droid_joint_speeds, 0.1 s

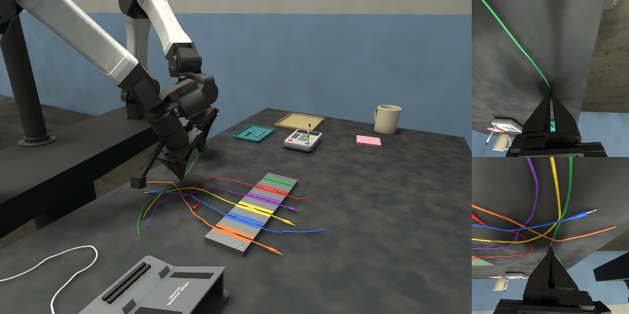R joints 38 32 104 19 65 -34, 380 11 22, 5 58 -82, -98 19 8, 0. L joints 26 15 123 39 112 103, 356 182 27, 21 32 -92, -96 25 -14, 4. Camera 699 -570 361, -27 88 -40, 95 31 2

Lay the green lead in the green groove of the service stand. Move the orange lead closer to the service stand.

[0.03, 0.10, -0.15, 0.07, 0.00, 0.11, 1.00, -0.10, -0.13, 0.16, -0.21, 0.01, -0.21, 0.97]
